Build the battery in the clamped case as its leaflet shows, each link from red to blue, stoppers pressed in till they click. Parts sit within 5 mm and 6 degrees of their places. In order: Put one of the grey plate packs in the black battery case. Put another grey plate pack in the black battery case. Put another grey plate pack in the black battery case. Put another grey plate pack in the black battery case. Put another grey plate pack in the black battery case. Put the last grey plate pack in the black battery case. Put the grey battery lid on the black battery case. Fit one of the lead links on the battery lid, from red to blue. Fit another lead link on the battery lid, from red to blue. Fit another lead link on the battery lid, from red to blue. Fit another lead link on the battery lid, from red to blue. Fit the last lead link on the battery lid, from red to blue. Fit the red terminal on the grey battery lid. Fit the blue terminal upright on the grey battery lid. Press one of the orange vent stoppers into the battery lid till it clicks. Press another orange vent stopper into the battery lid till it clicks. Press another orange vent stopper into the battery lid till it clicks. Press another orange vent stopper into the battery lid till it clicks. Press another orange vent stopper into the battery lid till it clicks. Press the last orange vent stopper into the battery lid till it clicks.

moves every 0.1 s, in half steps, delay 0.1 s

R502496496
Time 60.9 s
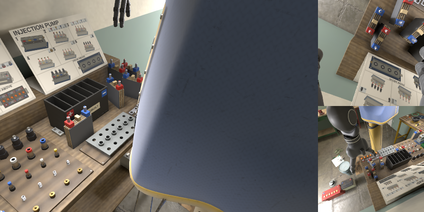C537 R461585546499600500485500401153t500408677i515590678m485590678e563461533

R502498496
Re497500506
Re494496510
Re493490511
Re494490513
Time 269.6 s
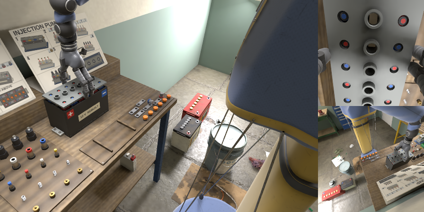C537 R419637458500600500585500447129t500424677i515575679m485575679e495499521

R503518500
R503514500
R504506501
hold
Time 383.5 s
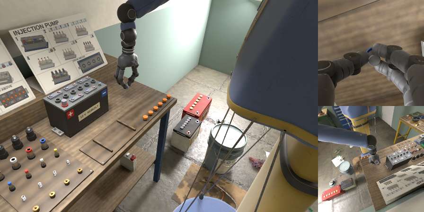C537 R468656506496600498419495441006t500486676i515511677m485517678e551531575

R440412429e411460448
R442414428e413464444
R442418428e414466440
R440424426e414464434
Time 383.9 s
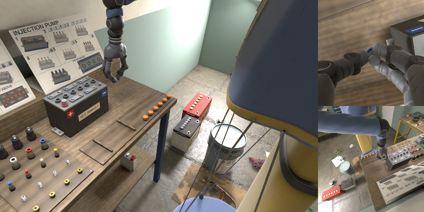C537 R455638491496600498420496441006t500486676i515511677m485517678e536522567

R443450429e408448426
R448476433e416458425
R464496457e442488445
R483506478e465506464
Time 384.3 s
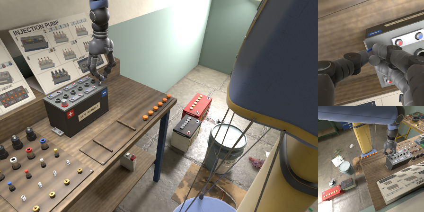C537 R443629476497600498420496441006t500486676i515511677m485517678e521512555

R500514494
hold
hold
hold
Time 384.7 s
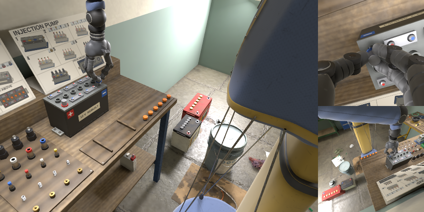C537 R442630475497600498420496441006t500486676i515511677m485517678e518512552

R504504498499500501500i500495498m500489496
R504508496497500503500
R506516497
R506522500499500501500
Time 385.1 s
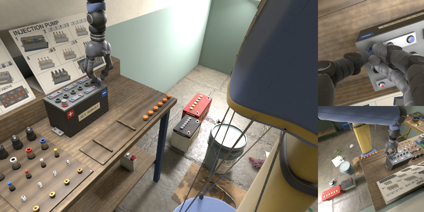C537 R441631474496600497420495441006t500486676i515511677m485517678e518513553

R504522501
R503516500
R503508500
hold
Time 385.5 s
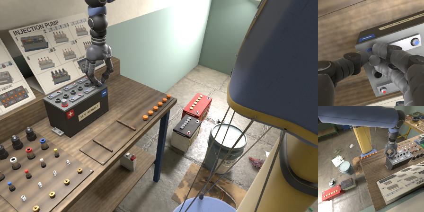C537 R442635474496600496420494441006t500486676i515511677m485517678e519516553

hold
hold
R501500499t500505498i500498499m500494498
Rt500501500i500500501m500499500
Rt500499500i500502500m500502500
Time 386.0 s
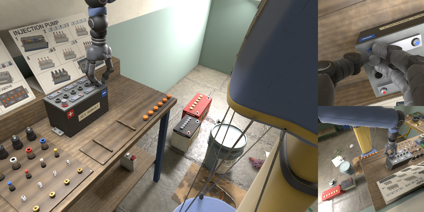C537 R442636474496600496420494441006t500486676i515511677m485517678e519516553

Rt500498500i500503500m500503500
Rt500497500i500505500m500504500
Rt500498499i500504500
Rm500501500
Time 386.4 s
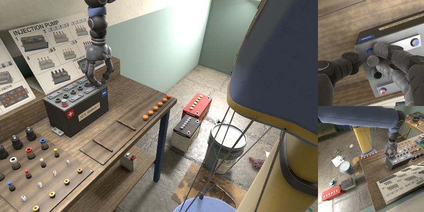C537 R442636474496600496420494441012t500482677i515514677m485520678e519516553

Rm500498500
Rm500497500
Rt500499500i500501500
R503498500i500503500m500499500
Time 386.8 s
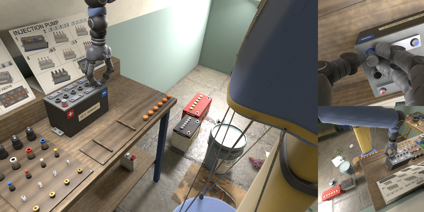C537 R442636474496600496420494441014t500481676i515516677m485520678e519517553

Rt500498501
R503490500
R506476500
R525464497500504500500t500495500i500506500m500505500
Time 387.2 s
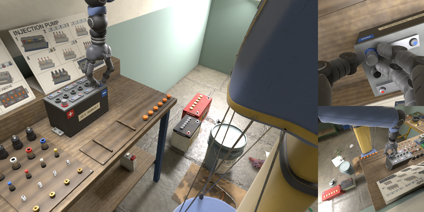C537 R442634474496600496420494441017t500479677i515519678m485519678e519516553

R562458490500508500500t500495500e502460504
R592474485500512500500e507456510
R607504481500516500500e509488508
R611546482500518497500e510532510
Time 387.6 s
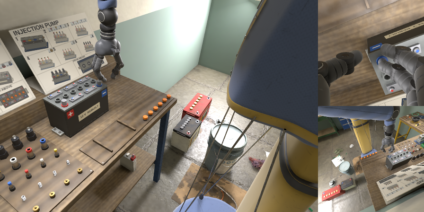C537 R455628471495600497416494446027t500475677i515524678m485524678e522508556

R603572482500518497500e507558504
R600590482500518497500e506572500
R596592481501518499500e504574496
R600604482501518499500e507584496
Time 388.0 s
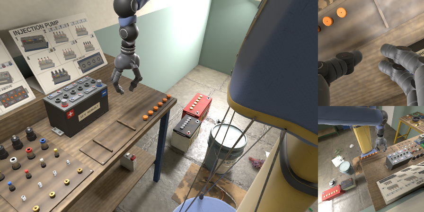C537 R475643467495600498409495458028t500474677i515525678m485524678e527517560

R597600482500518500500e511586494
R589588485500516500500e513576495
R568568487500512500500e515574495
R542542493500508500500e511554494
